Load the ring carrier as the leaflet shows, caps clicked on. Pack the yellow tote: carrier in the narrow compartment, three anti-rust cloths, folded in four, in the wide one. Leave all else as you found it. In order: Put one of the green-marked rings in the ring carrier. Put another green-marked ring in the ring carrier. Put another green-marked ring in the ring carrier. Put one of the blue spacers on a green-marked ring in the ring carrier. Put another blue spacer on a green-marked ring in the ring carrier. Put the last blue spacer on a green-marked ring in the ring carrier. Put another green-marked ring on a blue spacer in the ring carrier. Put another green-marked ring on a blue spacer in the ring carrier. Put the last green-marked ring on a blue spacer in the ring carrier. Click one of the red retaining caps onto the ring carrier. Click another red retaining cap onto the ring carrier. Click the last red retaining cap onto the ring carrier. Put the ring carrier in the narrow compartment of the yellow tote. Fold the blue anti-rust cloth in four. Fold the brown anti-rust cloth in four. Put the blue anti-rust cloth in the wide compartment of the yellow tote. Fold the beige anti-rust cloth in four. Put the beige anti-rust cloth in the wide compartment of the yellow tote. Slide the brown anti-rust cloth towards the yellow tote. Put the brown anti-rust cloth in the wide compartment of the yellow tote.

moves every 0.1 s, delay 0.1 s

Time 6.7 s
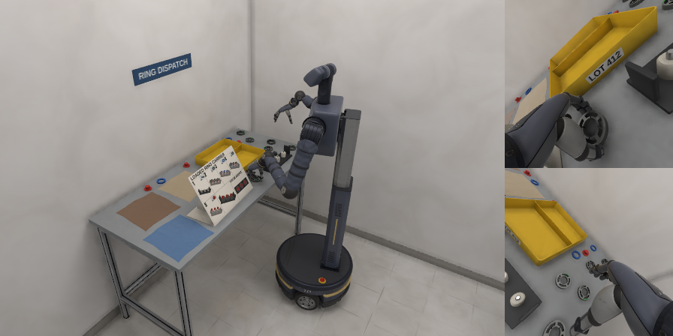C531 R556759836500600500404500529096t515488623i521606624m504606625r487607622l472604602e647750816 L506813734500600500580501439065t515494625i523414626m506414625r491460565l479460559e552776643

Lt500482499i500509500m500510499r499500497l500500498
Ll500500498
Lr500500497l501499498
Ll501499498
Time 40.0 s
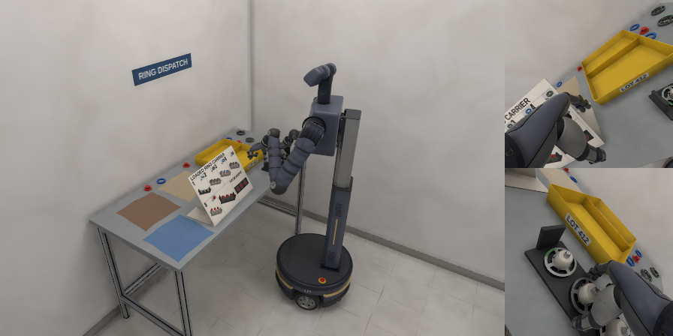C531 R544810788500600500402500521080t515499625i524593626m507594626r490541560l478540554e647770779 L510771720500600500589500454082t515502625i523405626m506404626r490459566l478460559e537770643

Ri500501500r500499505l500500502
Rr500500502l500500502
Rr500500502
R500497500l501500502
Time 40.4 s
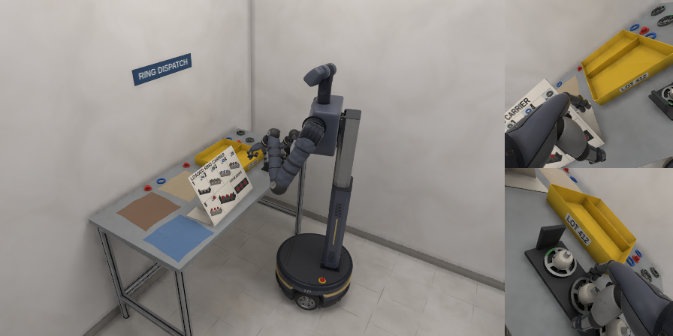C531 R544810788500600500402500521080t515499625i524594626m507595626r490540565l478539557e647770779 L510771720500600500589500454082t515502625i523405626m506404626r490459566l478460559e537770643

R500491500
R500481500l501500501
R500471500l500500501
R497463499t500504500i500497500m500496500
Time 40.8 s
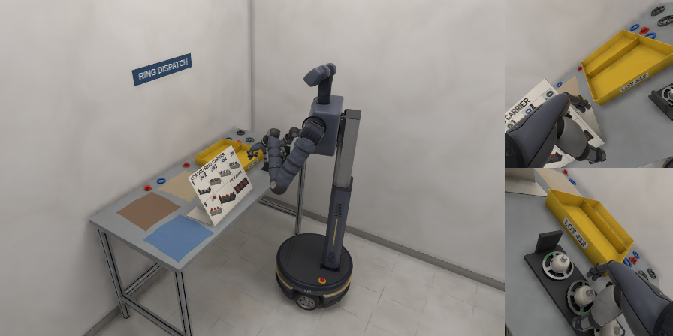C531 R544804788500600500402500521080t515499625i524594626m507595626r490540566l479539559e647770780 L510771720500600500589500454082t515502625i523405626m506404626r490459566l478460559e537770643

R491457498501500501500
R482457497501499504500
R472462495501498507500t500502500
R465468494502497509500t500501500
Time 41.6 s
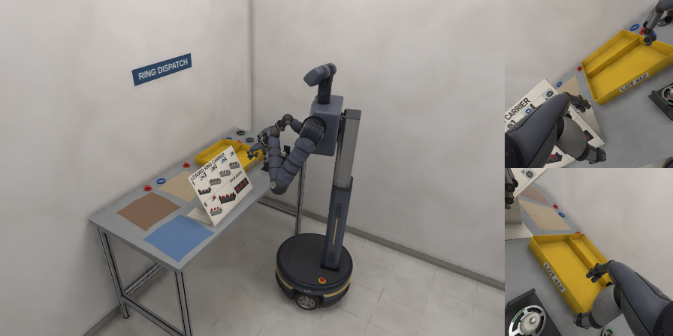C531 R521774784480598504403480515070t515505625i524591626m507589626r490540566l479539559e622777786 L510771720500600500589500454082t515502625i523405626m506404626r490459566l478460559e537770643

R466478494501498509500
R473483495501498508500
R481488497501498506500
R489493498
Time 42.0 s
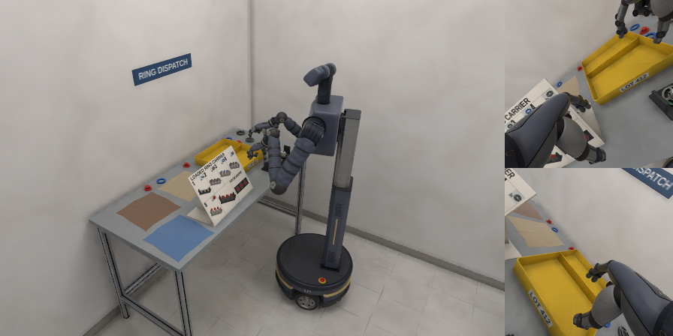C531 R507766781468595504406468512071t515504625i524591626m507590626r490540566l479539560e607778785 L509771720500600500589500454082t515502625i523405626m506404626r490459566l478460559e537770643

R496496499500500502500
hold
hold
hold
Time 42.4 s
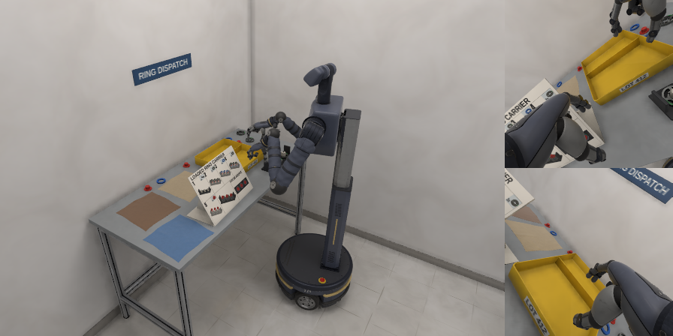C531 R505764781466594504407466512072t515504625i524591626m507590626r490540566l479539560e605778785 L510771720500600500589500454082t515502625i523405626m506404626r490459566l478460559e537770643

R500497500e500497498 L500496500e500496500
R500490500e500490498 L500490500e500490500
R500483500e500483500 L500482500e500483500
R500477500e498479501 L500477500e499479502
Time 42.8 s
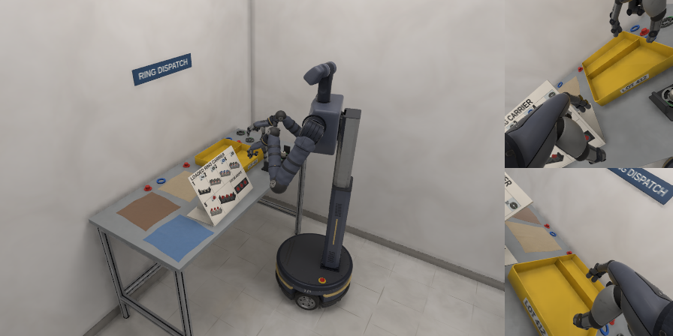C531 R505761781466594504407466512072t515504625i524591626m507590626r490540566l479539560e605776785 L510768720500600500589500454082t515502625i523405626m506404626r490459566l478460559e537768643

R500473500e495478501 L500473500e498478503
R500474500e496478501 L500475500e498478502
R500478500e499479500 L500478500e499479500
R500480500e501480500 L500480500e500480499
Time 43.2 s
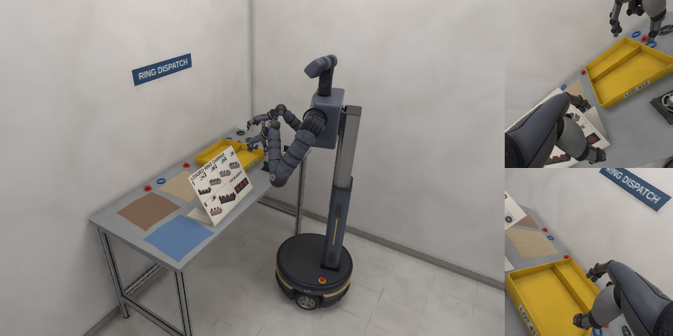C531 R505750781466594504407466512072t515504625i524591626m507590626r490540566l479539560e604767785 L510757720500600500589500454082t515502625i523405626m506404626r490459566l478460559e536758644

R500481500e501480500 L501481500e501480499
R500480500e501479500 L500480500e501480499
R501479500e500479500 L500479500e500479499
R500479500e500479500 L500479500e500479500
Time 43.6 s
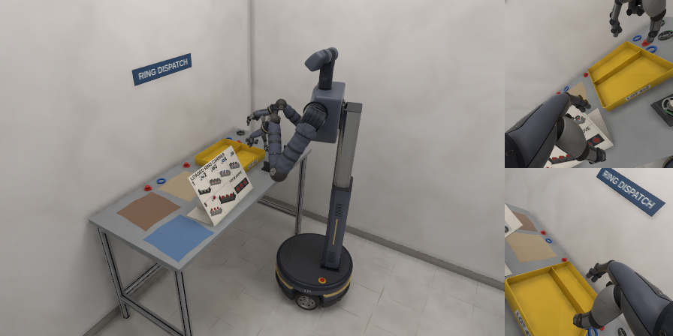C531 R505742781466594504407466512072t515504625i524591626m507590626r490540566l479539560e604758785 L510748720500600500589500454082t515502625i523405626m506404626r490459566l478460559e536750644

R500482500e502480499 L500482500e502480498
R500487500e505481498 L500488500e504482496
L500495499
L501499499
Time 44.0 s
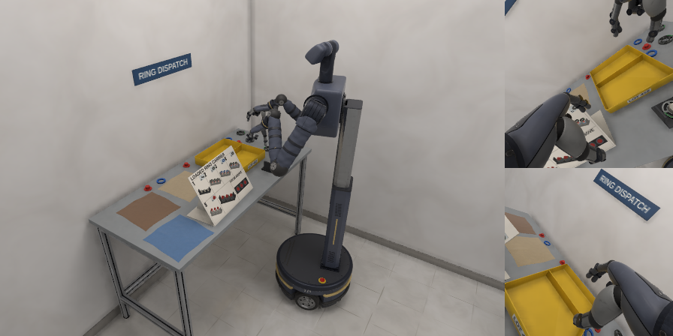C531 R505735781466594504407466512072t515504625i524591626m507590626r490540566l479539560e605749785 L510742720500600500589500454082t515502625i523405626m506404626r490459566l478460559e537741643

hold
hold
hold
L497496497501500501500t500497500i501503500m500504500
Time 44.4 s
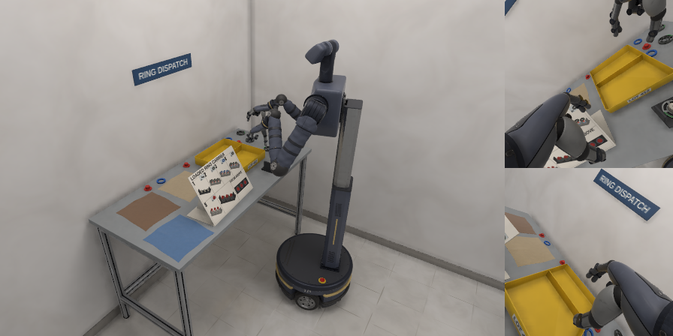C531 R505735781466594504407466512072t515504625i524591626m507590626r490540566l479539560e605749785 L510742720500600500589500454082t515502625i523405626m506404626r490459566l478460559e537740643

L493492494502500503500t500489500i501511500m500512500
L488487489502500505500t500489500i500511500m500512500
L482485485503500507500t500490500i500510500m500511500
L474487480505500509500t500497500i500504500m500505500
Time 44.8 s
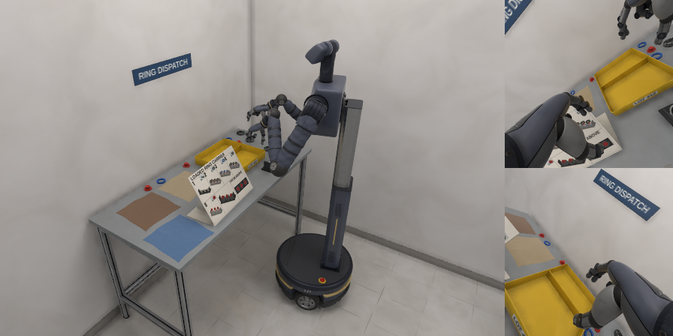C531 R505735781466594504407466512072t515504625i524591626m507590626r490540566l479539560e605749785 L506738716494600502589506454061t515492625i524416626m506416626r490459566l478460559e536739640

L469492476506500510500t500497500i500504500m500503500
L466496475505499510500t500497500
L466499476505499510500t500497500m500501500
L469500479505500509500t500496499i500502499m500503499
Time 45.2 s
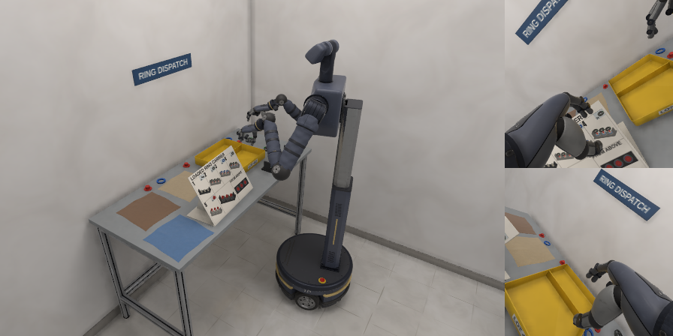C531 R505735781466594504407466512072t515504625i524591626m507590626r490540566l479539560e605749785 L492735707480598510587522456052t515487625i524421626m506420626r490459566l478460559e538735626

L474500483504500508500t500499500i500500499m500501500
L481500488503500506500i500499500
L488501493502500504500
L495500496
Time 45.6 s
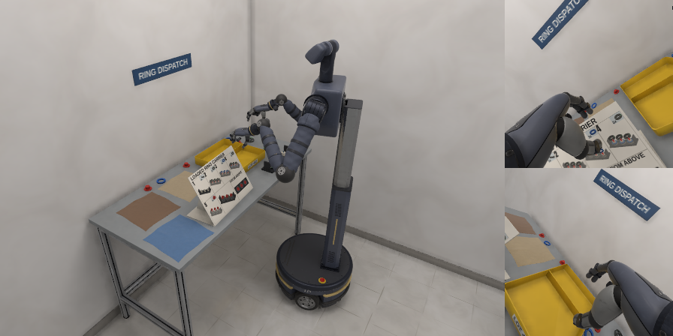C531 R505735781466594504407466512072t515504625i524591626m507590626r490540566l479539560e605749785 L481735700471594515584533457050t515486625i524421625m506421626r490459566l478460559e542731614

hold
hold
hold
L500500501e493491494
Le484479485
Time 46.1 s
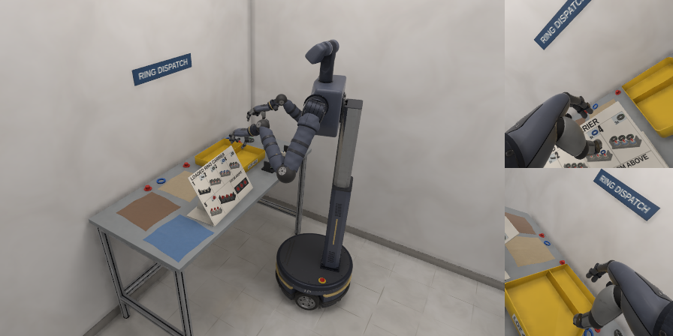C531 R505735781466594504407466512072t515504625i524591626m507590626r490540566l479539560e605749785 L480735700470594515584534457050t515486625i524420625m506421626r490459566l478460559e543731613

Le479470481
Le479468482
Le480468485
Le481469487
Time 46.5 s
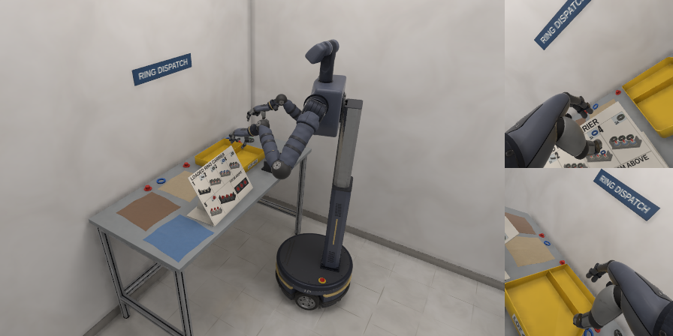C531 R505735781466594504407466512072t515504625i524591626m507590626r490540566l479539560e605749785 L480735700469594515584534457050t515486625i524420625m506421626r490459566l478460559e535720606

Le483470490
Le484471492
Le485472494
Le486474496
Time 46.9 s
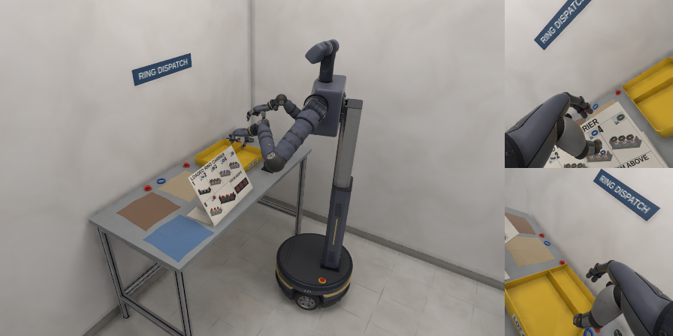C531 R505735781466594504407466512072t515504625i524591626m507590626r490540566l479539560e605749785 L480735700469594515584534457050t515486625i524420625m506421626r490459566l478460559e527707602

Le487474497
Le488475498
L500500500e491481499
Le496491500
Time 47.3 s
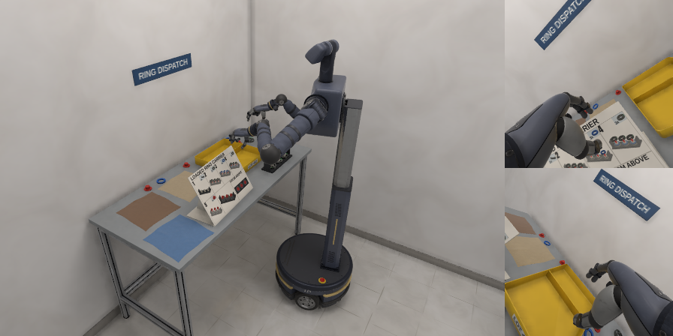C531 R505735781466594504407466512072t515504625i524591626m507590626r490540566l479539560e605749785 L480735700469594515584534457050t515486625i524420625m506421626r490459566l478460559e522696601

hold
hold
hold
hold
Re501496516
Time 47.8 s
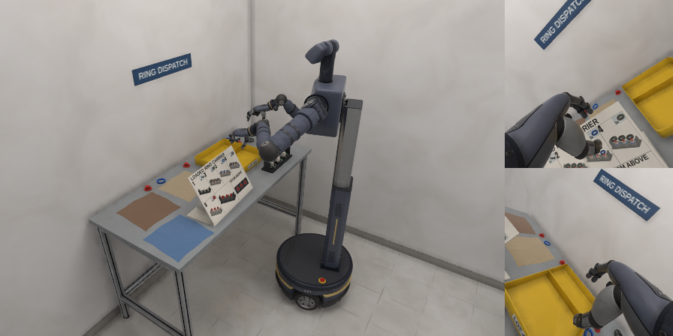C531 R505735781466594504407466512072t515504625i524591626m507590626r490540566l479539560e605749785 L480735700470594515584534457050t515486625i524420625m506421626r490459566l478460559e521694600

Re503488538
Re503481550
Re502476550
Re500473547
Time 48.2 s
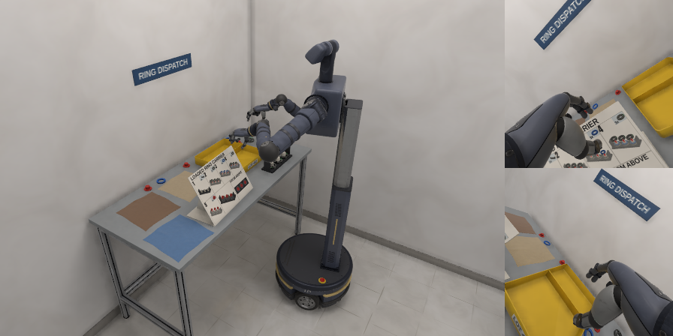C531 R505735781466594505407466512072t515504625i524591626m507590626r490540566l479539560e606744798 L480735700470594515584534457050t515486625i524420625m506421626r490459566l478460559e521694600

Re498470544
Re496468541
Re495467537
Re493466534
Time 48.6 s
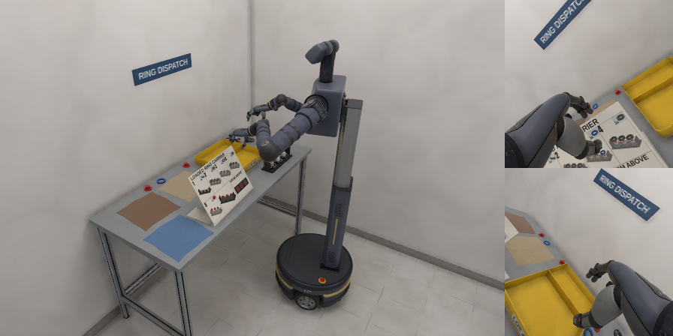C531 R505735781466594505407466512072t515504625i524591626m507590626r490540566l479539560e605732817 L480735700470594515584534457050t515486625i524420625m506421626r490459566l478460559e521694600

Re492466530
Re492467526
Re491467522
Re490468519
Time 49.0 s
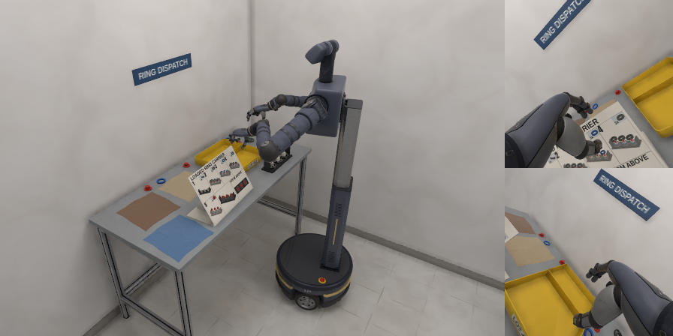C531 R505735781466594505407466512072t515504625i524591626m507590626r490540566l479539560e602718830 L480735700470594515584534457050t515486625i524420625m506421626r490459566l478460559e521694600

Re490469517
Re490470514
Re490471512
Re490473510
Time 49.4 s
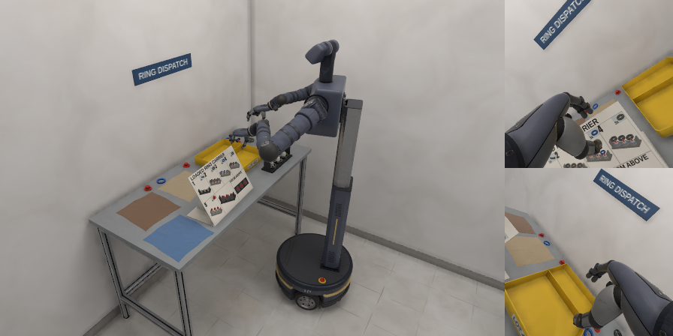C531 R505735781466594504407466512072t515504625i524591626m507590626r490540566l479539560e598705837 L480735700470594515584534457050t515486625i524420625m506421626r490459566l478460559e521694601

Re490474508
Re493481505
hold
hold
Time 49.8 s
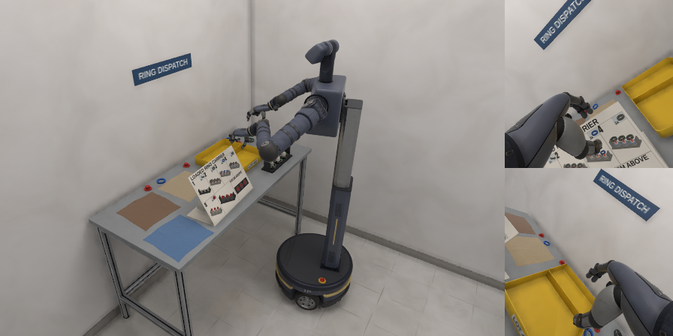C531 R505735781466594504407466512072t515504625i524591626m507590626r490540566l479539560e594694841 L480735700470594515584534457050t515486625i524420625m506421626r490459566l478460559e521694600

hold
R500500501 B500500504
B500500512
B500500522
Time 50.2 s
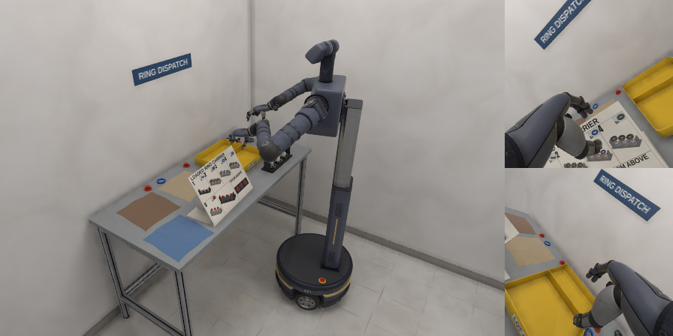C531 R505735781466594504407466511072t515504625i524591626m507590626r490540566l479539560e594694841 L480735699469594515584534458050t515486625i524420625m506421626r490459566l478460559e521694600

L500500498 B500500532
R500499498 B500500541
R500499498 L500500498 B500500550
B500500557
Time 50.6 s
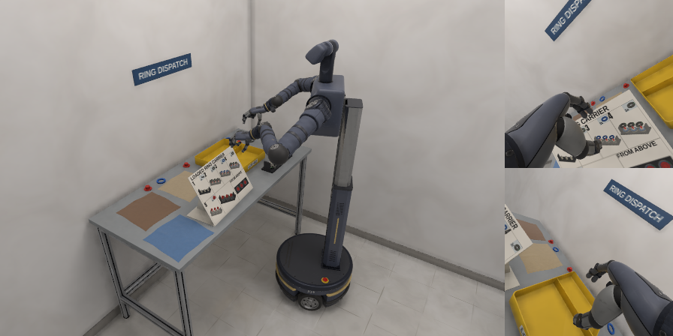C531 R497735769466594500406466502072t515504625i524591626m507590626r490540566l479539560e582694839 L482735686468594512588534466050t515486625i524420625m506421626r490459566l478460559e531694593

R500500499 B500500564
R500500499 B500500570
R500500499 L501500499500499500500 B500500574
B500500578
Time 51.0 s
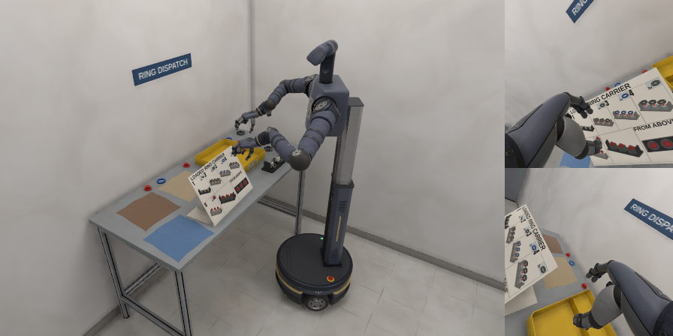C531 R487735746467594494408466483072t515504625i524591626m507590626r490540566l479539560e557694831 L488735661466594505593534484050t515486625i524420625m506421626r490459566l478460559e553694580

B500500581
B500500582
B500500581
B500500580
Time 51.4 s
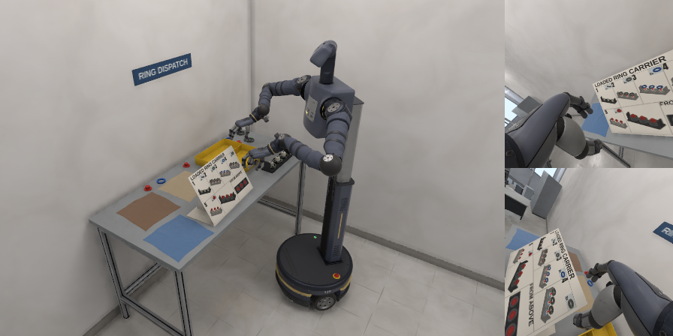C531 R481735715469594486414466461072t515504625i524591626m507590626r490540566l479539560e528694815 L502735633466594497594534508050t515486625i524420625m506421626r490459566l478460559e584694570

B500500578
B500500575
B500500570
B500500563
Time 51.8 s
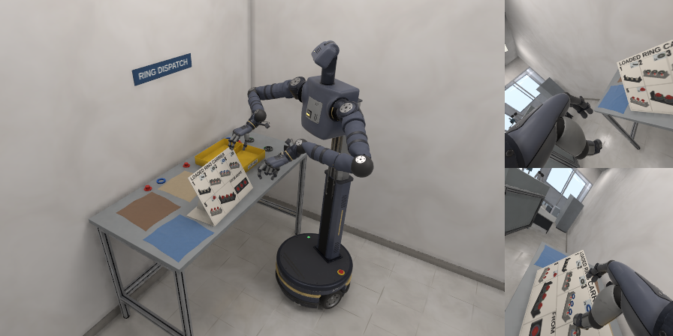C531 R482735685473594479425466443072t515504625i524591626m507590626r490540566l479539560e505694793 L521735610468594489589534529050t515486625i524420625m506421626r490459566l478460559e616694568

B500500556
B500500548
L499499501 B500500540
B500500531
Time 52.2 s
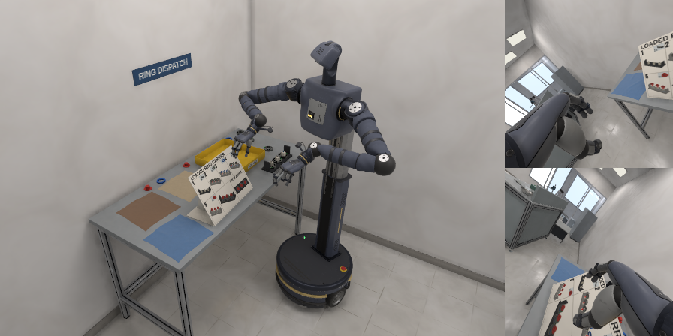C531 R487735665477594475436466432072t515504625i524591626m507590626r490540566l479539560e491694773 L538735597470594484584534543050t515486625i524420625m506421626r490459566l478460559e640694571

R499500501 B500500522
L499500501 B500500511
R499500502 L499500501500501500500 B502500503
L499500501 B509500499
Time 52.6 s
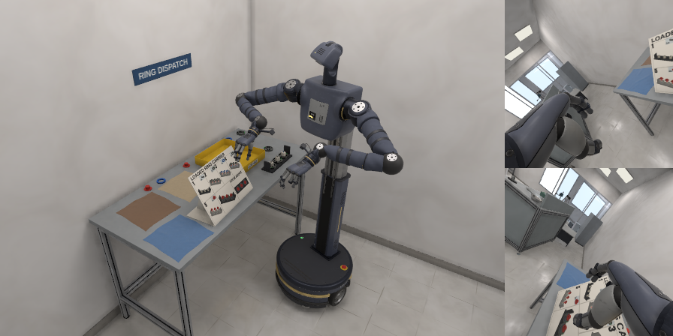C531 R489735658478594474439466428072t515504625i524591626m507590626r490540566l479539560e487694765 L544735593471594483581534547050t515486625i524420625m506421626r490459566l478460559e649694573

L499500500500500500500 B519500499
B529500499
B537500500
B546500500
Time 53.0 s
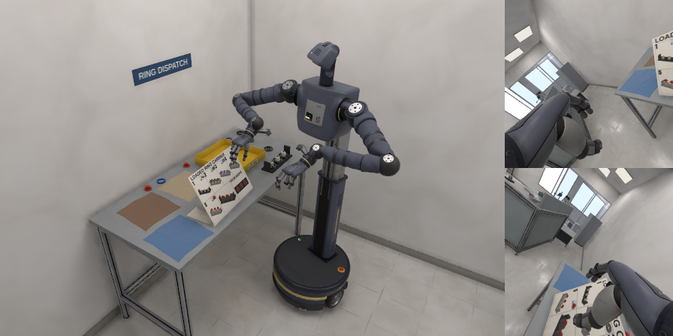C531 R482735653478594474439466428072t515504625i524591626m507590626r490540566l479539560e481694761 L537734588470594483581535547050t515486625i524420625m506421626r490459566l478460559e643694569

B553500500
B559500500
B564500500
B568500499
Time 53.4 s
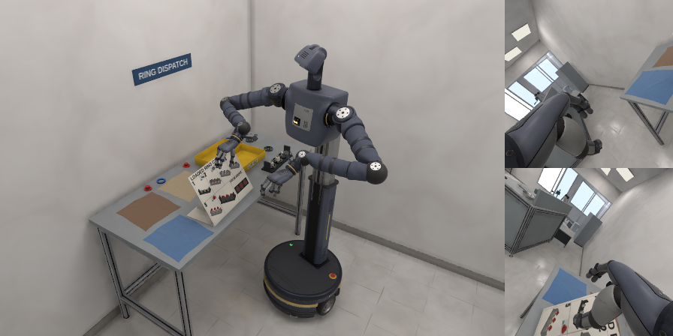C531 R464735638478594474439466428072t515504625i524591626m507590626r490540566l479539560e465694747 L519734573470594483581534547050t515486625i524420625m506421626r490459566l478460559e626694554

B569500499
B569500499
B568500500
B566500500
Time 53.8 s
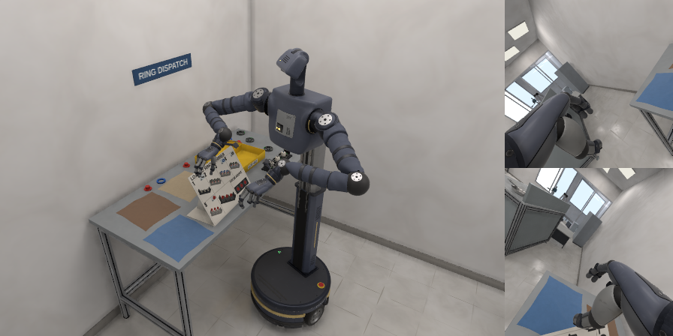C531 R440735618478594474439466428072t515504625i524591626m507590626r490540566l479539560e442694728 L495735553470594483582534547050t515486625i524420625m506421626r490459566l478460559e603694535

B562500500
B557500500
B550500500
B542500500
